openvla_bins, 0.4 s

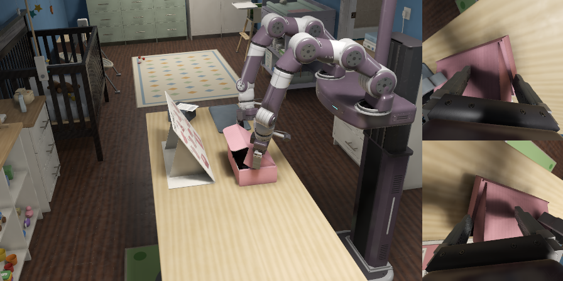R 168 -18 1844, 10 99 13, 60 4 -80, 94. L 196 64 1685, -1 67 74, -36 69 -63, 94. Base. Camera 961, -4 -88 -47

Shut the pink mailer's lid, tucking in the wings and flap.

128 128 128 128 128 128 254 127 122 117 124 137 135 255 128 128 128
